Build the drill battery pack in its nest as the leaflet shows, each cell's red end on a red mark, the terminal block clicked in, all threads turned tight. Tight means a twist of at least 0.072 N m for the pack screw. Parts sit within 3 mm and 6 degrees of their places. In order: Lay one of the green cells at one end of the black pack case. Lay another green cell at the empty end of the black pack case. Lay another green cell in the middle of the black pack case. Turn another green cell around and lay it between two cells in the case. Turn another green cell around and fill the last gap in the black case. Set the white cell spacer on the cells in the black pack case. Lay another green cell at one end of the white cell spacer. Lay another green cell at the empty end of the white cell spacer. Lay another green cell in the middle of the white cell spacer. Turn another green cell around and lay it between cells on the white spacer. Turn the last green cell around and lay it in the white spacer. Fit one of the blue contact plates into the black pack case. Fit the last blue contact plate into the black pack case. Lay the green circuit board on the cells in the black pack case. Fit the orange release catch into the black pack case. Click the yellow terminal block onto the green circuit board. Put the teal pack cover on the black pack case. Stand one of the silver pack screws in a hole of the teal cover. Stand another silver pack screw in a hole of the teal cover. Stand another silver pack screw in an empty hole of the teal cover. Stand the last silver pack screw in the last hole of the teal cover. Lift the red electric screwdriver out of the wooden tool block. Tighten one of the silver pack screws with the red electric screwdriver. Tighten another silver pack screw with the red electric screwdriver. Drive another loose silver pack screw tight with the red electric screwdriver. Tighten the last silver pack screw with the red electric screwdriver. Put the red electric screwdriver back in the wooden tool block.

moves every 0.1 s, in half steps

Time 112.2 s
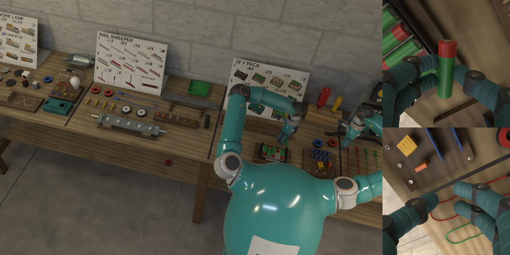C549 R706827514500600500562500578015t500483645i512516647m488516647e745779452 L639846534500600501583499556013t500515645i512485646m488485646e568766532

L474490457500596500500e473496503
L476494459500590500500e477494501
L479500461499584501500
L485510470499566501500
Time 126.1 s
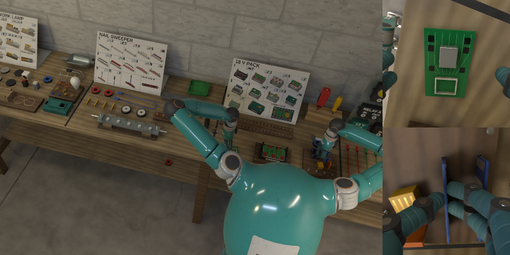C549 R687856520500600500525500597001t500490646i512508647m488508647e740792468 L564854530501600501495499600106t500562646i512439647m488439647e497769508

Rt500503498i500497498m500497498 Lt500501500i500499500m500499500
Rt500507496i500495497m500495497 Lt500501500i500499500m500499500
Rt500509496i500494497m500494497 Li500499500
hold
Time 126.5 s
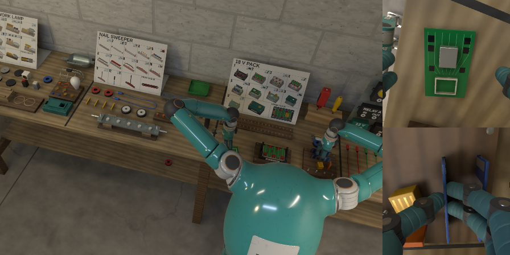C549 R687856520500600500525500597000t500491645i512507647m488507647e740792468 L564854530501600501495500600106t500562646i512439647m488439647e497769508

R500498500i500494497m500494497 Lt500497500i500503500m500503500
R500484500 Lt500496500i500501500
R497470500 Li500502500m500503500
R487454502 Lt500497500i500504500m500504500
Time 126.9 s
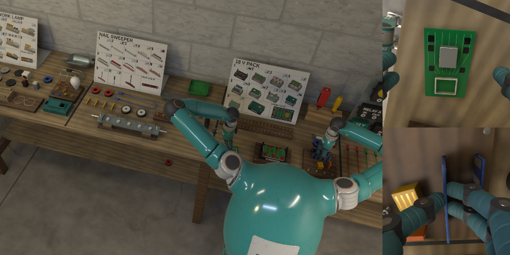C549 R687853520500600500525500597000t500491645i512507646m488507646e740791468 L564854530501600501495499600101t500559646i512440647m488441647e497769508

R473446505 Lt500499500i500501500m500502500
R449452511500500497500 Lt500496501i500504501m500504501
R427466514500500494500 Lt500497500i500504500m500505500
R405474521501500493500e437486583
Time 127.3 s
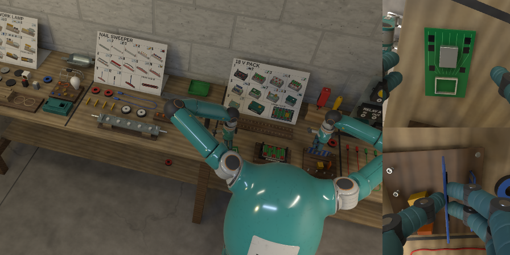C549 R677843522502600500525499597000t500491645i512507646m488507646e735788477 L564854530501600501495499600094t500556646i512444647m488445647e497769508

R386474526502500491500 Lt500494499i500506499
R378476526502500491500 Lt500498500i500503500m500505500
R375476526501498493500 Lt500495500i500504500m500505500
R375476526501498493500 Lt500499500i500505500m500505500
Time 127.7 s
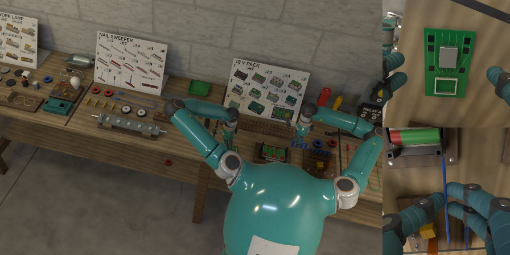C549 R651838528509600501524497597000t500491645i512507646m488507646e714785497 L564854530501600501495499600085t500552646i512449647m488451647e497769508

R381478523502498491500 Lt500494500m500505500
R397488520503500494500 Lt500493498i500504500m500505499
R420500516501500496500 Li500505498m500505497
R455514510 Lt500493494i500505497m500505495
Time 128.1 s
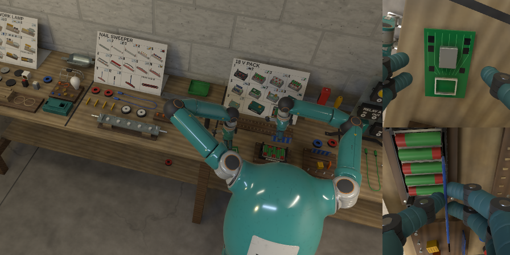C549 R629835533514599502523495597000t500491645i512507646m488507646e691783507 L564854530501600501495499600072t500545645i512454646m488457646e497769508

R479520505 Lt500499500i500505495m500504495
R494516500 Lt500498499i500502499m500501499
Lt500496500i500503499m500503500
R500500500 Lt500498497i500501498m500500499
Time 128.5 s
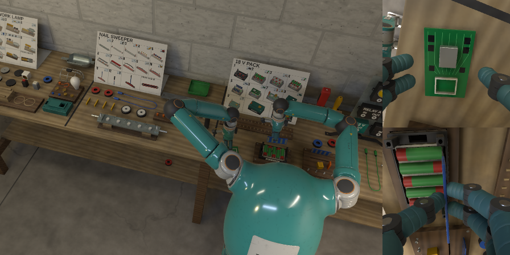C549 R627838533514599502523494597000t500491645i512507646m488507646e689784508 L564854530501600501495499600065t500541643i512459643m488460642e497769508

Lt500498499i500502499m500502499
R501502501 Lt500501498i500502496m500501496
R503508506497500500500 Lt500498497i500500499m500499500
R503514508494500500500 Lt500498500i500501500m500501500
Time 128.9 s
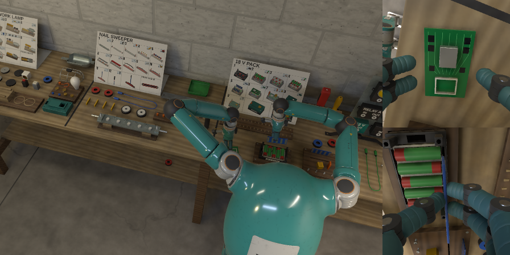C549 R627839534514599501523496597000t500491645i512507646m488507646e689785508 L564854530501600501495499600060t500539639i512462640m488462640e497769508

R502518507 Lt500500499i500502496m500502496
R500518503 Lt500498494i500504493m500504493
R500512500 Lm500503494
Lt500497497i500499500m500499500
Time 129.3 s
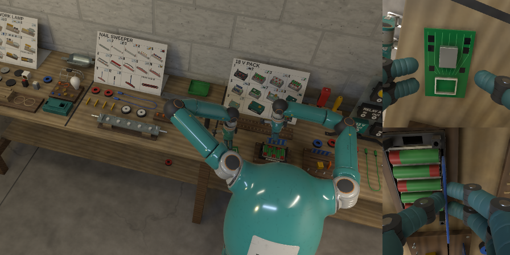C549 R627842535514599500523497597000t500491645i512507646m488507646e688787509 L564854530501600501495499600054t500536634i512466634m488466634e497769508

Lt500498501i500501501m500502501
Lt500500499i500500499m500500499
R500502500 Lt500501502i500502499m500502499
R500512500500502500500 Lt500502500i500502496m500502496
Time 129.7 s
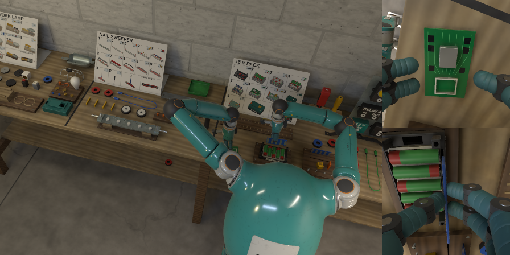C549 R627843535514599500523497597000t500491645i512507646m488507646e689787509 L564854530501600501495499600053t500536635i512466635m488466634e497769508

R500522500 Lt500496495i500504496m500504496
R501524501
R500520500 Li500504498m500504498
R500514500 Lt500498498i500504499m500504499
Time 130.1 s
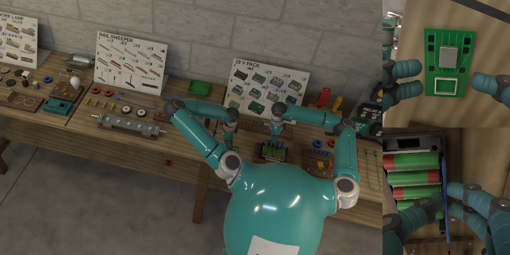C549 R627847535514599500524497597000t500491645i512507646m488507646e689790509 L564854530501600501495500600044t500532630i512470631m488471630e497769508

R500508500 Li500505500m500505500
R501504499 Lt500498500i500504500
R501502496 Lt500495500i500503500
R501500493 Lt500496500i500501500m500501500
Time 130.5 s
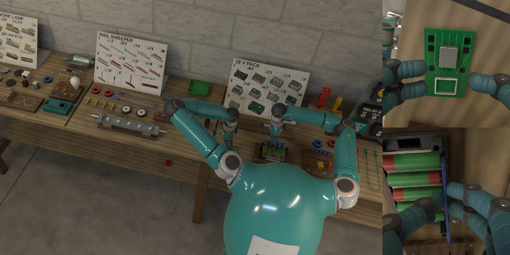C549 R627848534514599500524497597000t500491645i512507646m488507646e689790509 L564854530501600501495500600037t500529629i512475630m488475630e497769508

R501498493 Lt500495499i500502499m500502499
R501496496e501490499 Lt500501500i500501500m500501500
R501496499497500500500 Lt500499500i500502500m500502500
Li500500501m500500501
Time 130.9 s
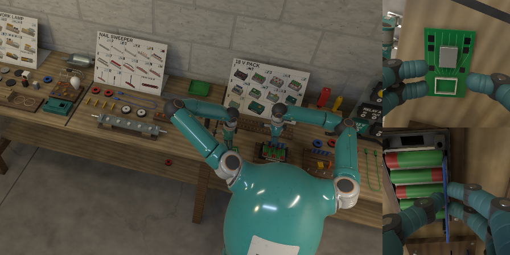C549 R628848533514599499524498597000t500491645i512507646m488507646e689789509 L564854530501600501495499600034t500527629i512476630m488476630e497769508

R501502499 Lt500498500i500501500m500501500
R501504501 Li500499500m500499500
R501506501
R500508503
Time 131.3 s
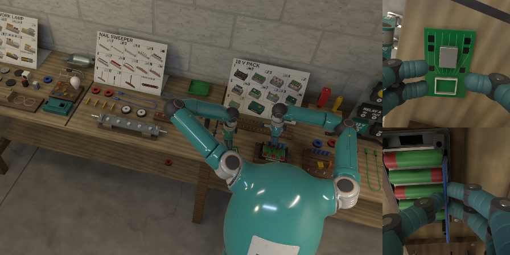C549 R628848534514599499524498597000t500491645i512507646m488507646e690790509 L564854530501600501495500600033t500525629i512476630m488476630e497769508

R499506504
R493504505501500501500
R490502505503500506500
R496504502503500511500
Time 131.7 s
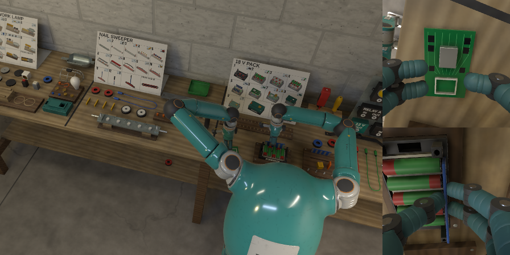C549 R626850535511599500524497597000t500491645i512507646m488507646e689790509 L564854530501600501495499600033t500525629i512475631m488475630e497769508

R506504500503500514500
R507506498504500517500
R507508498503500514500t500509496i500495498m500494498
R506512500
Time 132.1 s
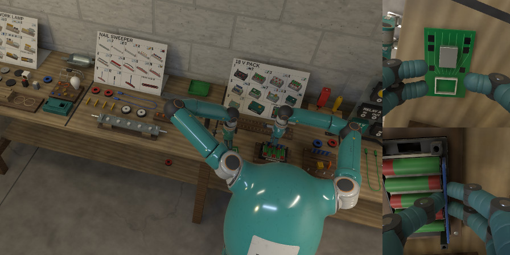C549 R628851534501600503524497597000t500492645i512507646m488507646e696793507 L564854530501600501495499600033t500525629i512475631m488475630e497769508

R503512500500500503500
R500508500
hold
R500500500
